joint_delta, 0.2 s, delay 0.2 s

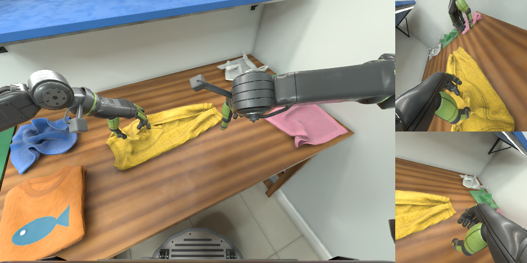R joints 102 35 -99 126 -121 88 -68, 441 -83 110, 5 13 -99, 96 -29 1, 36, tips 15 21 124, 21 73 126, 4 73 125, -13 73 122, -28 75 109. L joints 82 69 -83 119 92 -54 -8, 424 205 73, 0 1 -100, -55 83 0, 49, tips 15 -21 124, 21 -98 125, 4 -72 125, -12 -93 122, -28 -82 109. Torso joints 305. Base. Head 0 52. Camera 97 1 487, 62 0 -78, 0 -100 0

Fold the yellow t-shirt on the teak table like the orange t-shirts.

R492511495410500400333473t501516496i499492498m500497499r500496500l500496500 L507467493532364482734486t500498500i500523500m500502500r500521499l500509500 B500500500 E501500
